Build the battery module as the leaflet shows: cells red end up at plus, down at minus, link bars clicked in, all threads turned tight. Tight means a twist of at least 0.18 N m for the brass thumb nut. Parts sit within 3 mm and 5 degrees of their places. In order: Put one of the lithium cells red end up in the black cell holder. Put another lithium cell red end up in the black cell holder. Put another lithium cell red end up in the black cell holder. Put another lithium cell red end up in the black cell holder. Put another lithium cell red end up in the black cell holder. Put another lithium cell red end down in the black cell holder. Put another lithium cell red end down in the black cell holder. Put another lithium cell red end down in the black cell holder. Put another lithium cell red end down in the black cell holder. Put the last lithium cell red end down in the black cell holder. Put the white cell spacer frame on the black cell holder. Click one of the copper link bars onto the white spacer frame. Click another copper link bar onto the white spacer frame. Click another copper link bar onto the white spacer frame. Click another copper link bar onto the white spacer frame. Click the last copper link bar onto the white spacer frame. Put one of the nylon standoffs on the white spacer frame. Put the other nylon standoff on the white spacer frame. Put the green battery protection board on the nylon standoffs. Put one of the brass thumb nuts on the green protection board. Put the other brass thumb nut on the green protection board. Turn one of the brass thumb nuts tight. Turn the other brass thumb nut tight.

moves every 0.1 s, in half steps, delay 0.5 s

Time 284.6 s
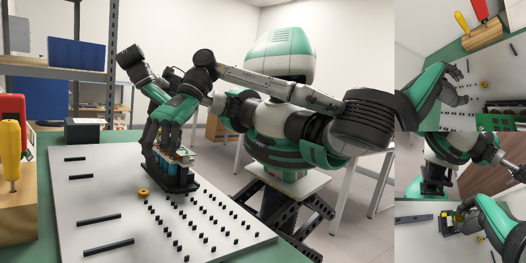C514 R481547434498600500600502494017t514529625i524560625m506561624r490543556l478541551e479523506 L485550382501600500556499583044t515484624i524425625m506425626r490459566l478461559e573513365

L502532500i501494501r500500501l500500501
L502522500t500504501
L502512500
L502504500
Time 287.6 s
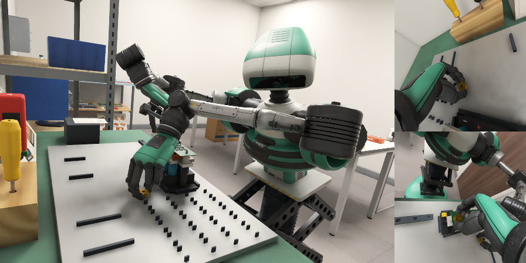C514 R481547434498600500600502494017t514529625i524560625m506562625r490543556l478541551e479523506 L480573385500600500548500588021t515471625i524436625m506434625r490460566l479461560e568521366

L500498500500500498500i499503499r500500497
L500492500t500493499i499504499m500505499r500500497l501500497
L500474500t500491498i499505499m500505498r500500497
L502452500r500500497
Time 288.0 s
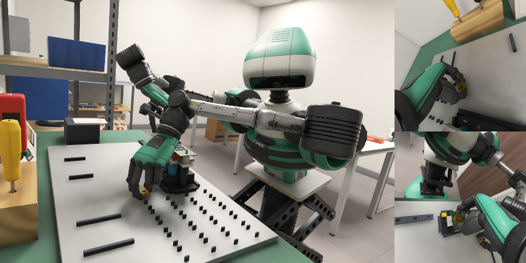C514 R481547434498600500600502494017t514529625i524560625m506562625r490543556l478541551e479523506 L480573385500600500548500588019t515469624i524437625m506434625r490460565l479461559e568521366

L501430498i500504499r500500497l500500498
L501414498l500500498
L502400500e501456514
L510394506r499499498l500499499e504450517
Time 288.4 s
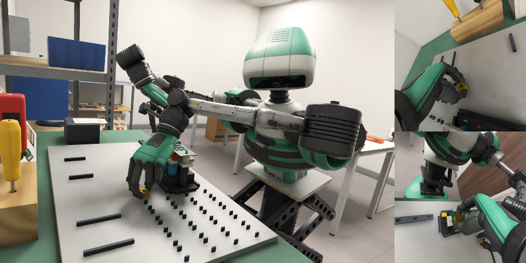C514 R481547434498600500600502495017t514529625i524560625m506562625r490543556l478541551e479523506 L480571385501600499548500588018t515469624i523437625m506435625r491460561l479461555e567520366

L537408524500502500500
L564432542498504500500
L576454549498506500500i499504499m500505499r500499499l500499499e541466492
L577474551498506500500t501489497i499505499m500506498e551450498
